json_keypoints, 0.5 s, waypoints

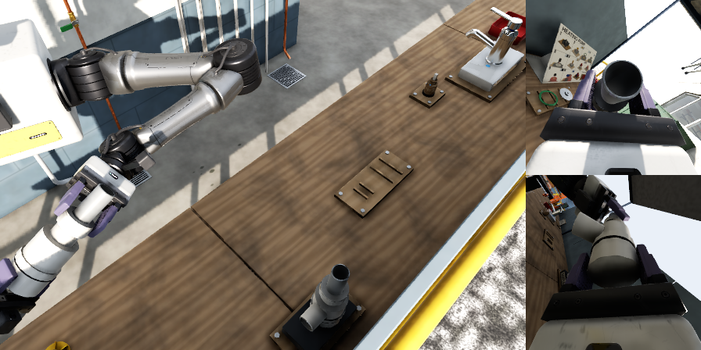R 530 38 288, -20 87 45, 19 -41 89, 67. L 507 155 352, 81 -53 23, -52 -50 69, 53. Base. Camera 934 282 901, -55 26 -80, 43 90 0
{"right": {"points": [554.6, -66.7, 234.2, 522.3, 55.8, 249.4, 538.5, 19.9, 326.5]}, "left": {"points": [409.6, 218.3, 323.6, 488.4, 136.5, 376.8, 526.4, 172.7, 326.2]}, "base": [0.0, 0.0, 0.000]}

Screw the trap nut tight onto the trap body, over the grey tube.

{"right": {"points": [558.1, -66.3, 237.2, 499.3, 40.4, 270.3, 565.6, 35.3, 311.7]}, "left": {"points": [445.2, 241.6, 296.7, 478.1, 141.4, 362.2, 532.9, 166.0, 341.5]}}
